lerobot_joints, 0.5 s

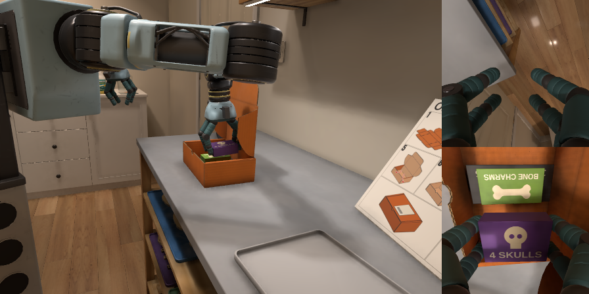R joints 84 65 -92 124 78 -85 86, 407 -239 93, 7 -5 -100, 89 -45 9, 68, tips 18 -42 131, 19 42 131, -19 42 131, -19 -42 131. L joints 64 75 -56 131 84 -96 -2, 391 270 171, 14 0 -99, -57 82 -8, 34, tips 18 25 131, 19 -25 131, -19 -26 131, -19 25 131. Torso joints 691. Base. Camera -215 -790 335, 72 64 -28, 67 -74 3
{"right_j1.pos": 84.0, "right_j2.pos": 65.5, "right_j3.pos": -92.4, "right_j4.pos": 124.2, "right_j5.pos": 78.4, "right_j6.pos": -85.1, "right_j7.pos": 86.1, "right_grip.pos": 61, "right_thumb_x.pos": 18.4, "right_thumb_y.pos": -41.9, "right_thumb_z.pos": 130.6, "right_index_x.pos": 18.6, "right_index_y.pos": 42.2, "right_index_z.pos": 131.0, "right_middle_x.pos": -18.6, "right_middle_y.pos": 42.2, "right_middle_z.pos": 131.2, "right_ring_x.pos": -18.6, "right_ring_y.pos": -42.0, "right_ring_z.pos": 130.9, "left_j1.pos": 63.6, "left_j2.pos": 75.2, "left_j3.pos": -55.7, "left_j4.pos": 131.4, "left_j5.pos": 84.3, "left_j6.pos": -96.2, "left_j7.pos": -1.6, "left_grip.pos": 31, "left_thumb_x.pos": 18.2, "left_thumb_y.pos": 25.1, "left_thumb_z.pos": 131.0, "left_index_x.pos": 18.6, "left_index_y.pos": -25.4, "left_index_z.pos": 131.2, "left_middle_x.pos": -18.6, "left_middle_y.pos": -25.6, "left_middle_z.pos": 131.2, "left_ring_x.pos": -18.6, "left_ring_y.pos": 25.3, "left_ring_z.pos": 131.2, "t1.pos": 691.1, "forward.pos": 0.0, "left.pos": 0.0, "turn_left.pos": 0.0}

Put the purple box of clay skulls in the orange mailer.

{"right_j1.pos": 77.5, "right_j2.pos": 66.7, "right_j3.pos": -96.1, "right_j4.pos": 122.4, "right_j5.pos": 70.9, "right_j6.pos": -77.4, "right_j7.pos": 85.2, "right_grip.pos": 47, "right_thumb_x.pos": 18.4, "right_thumb_y.pos": -11.0, "right_thumb_z.pos": 124.4, "right_index_x.pos": 18.6, "right_index_y.pos": -6.1, "right_index_z.pos": 115.5, "right_middle_x.pos": -18.6, "right_middle_y.pos": -6.2, "right_middle_z.pos": 115.2, "right_ring_x.pos": -18.6, "right_ring_y.pos": 5.4, "right_ring_z.pos": 115.6, "left_j1.pos": 63.6, "left_j2.pos": 75.2, "left_j3.pos": -55.7, "left_j4.pos": 131.4, "left_j5.pos": 84.2, "left_j6.pos": -96.1, "left_j7.pos": -1.6, "left_grip.pos": 31, "left_thumb_x.pos": 18.2, "left_thumb_y.pos": 26.0, "left_thumb_z.pos": 131.3, "left_index_x.pos": 18.6, "left_index_y.pos": -25.0, "left_index_z.pos": 130.8, "left_middle_x.pos": -18.6, "left_middle_y.pos": -25.3, "left_middle_z.pos": 130.7, "left_ring_x.pos": -18.6, "left_ring_y.pos": 25.2, "left_ring_z.pos": 130.7, "t1.pos": 691.2, "forward.pos": 0.0, "left.pos": 0.0, "turn_left.pos": 0.0}
